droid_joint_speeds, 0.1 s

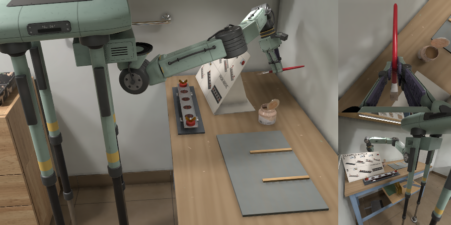R joints 20 110 -95 77 87 -96 -68, 850 129 182, 28 -30 -91, -83 -56 -7, 12. Torso joints 614. Base. Camera 150 -1249 809, 13 86 -49, 98 -17 -4

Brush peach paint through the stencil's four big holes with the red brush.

[0.51, 0.30, 0.05, 0.80, -0.22, 0.28, -0.20, 1.00, -0.001, 0.000, 0.000, 0.00]
